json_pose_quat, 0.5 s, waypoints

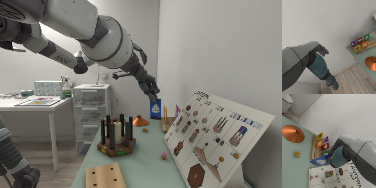R 785 26 203, 43 -13 -89, 54 83 14, 0, tips 21 50 152, 25 67 155, 9 56 79. L 701 502 398, 0 0 -100, -100 0 0, 119, tips 21 14 152, 30 -130 154, 6 -130 154. Base. Camera 657 -726 371, 7 98 -18, 100 -7 2
{"right": {"position": [0.785, 0.026, 0.203], "rotation": [0.229, 0.289, 0.929, 0.003], "gripper": 0.000, "thumb": [0.021, 0.050, 0.152], "index": [0.025, 0.067, 0.155], "middle": [0.009, 0.056, 0.079]}, "left": {"position": [0.701, 0.502, 0.398], "rotation": [0.000, -0.707, 0.707, -0.001], "gripper": 0.119, "thumb": [0.021, 0.014, 0.152], "index": [0.030, -0.130, 0.154], "middle": [0.006, -0.130, 0.154]}, "base": [0.000, 0.000, 0.000]}

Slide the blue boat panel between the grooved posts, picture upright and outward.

{"right": {"position": [0.744, -0.012, 0.233], "rotation": [0.222, 0.004, 0.973, 0.063], "gripper": 0.001, "thumb": [0.023, 0.063, 0.148], "index": [0.027, 0.054, 0.150]}, "left": {"rotation": [0.001, -0.707, 0.707, 0.000]}}
